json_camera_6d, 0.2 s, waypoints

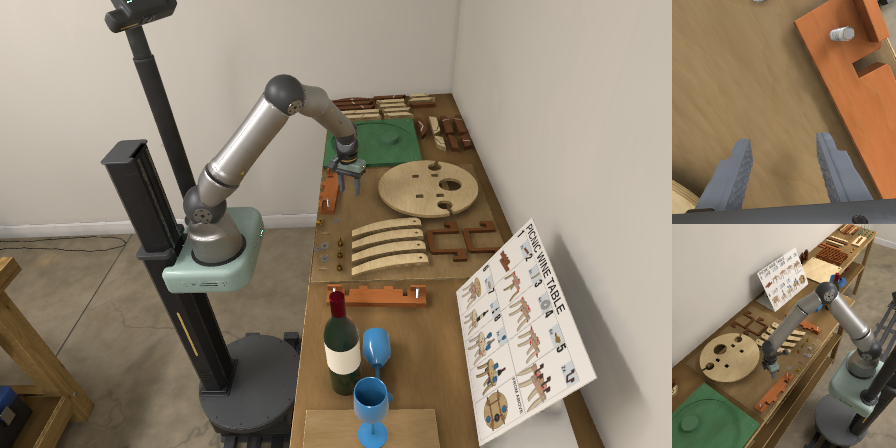R 49 -121 1548, 7 78 62, -87 -26 43, 48. Base. Camera 929, -8 -78 -62
{"arm": {"position": [0.049, -0.121, 1.548], "rotation": [-0.496, 0.569, -0.656, -0.865, -0.260, 0.429], "gripper": 0.048}, "base": [0.000, 0.000, 0.000]}

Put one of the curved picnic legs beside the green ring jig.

{"arm": {"position": [0.086, -0.101, 1.517], "rotation": [-0.680, 0.496, -0.540, -0.729, -0.384, 0.566], "gripper": 0.048}, "base": [0.000, 0.000, 0.000]}
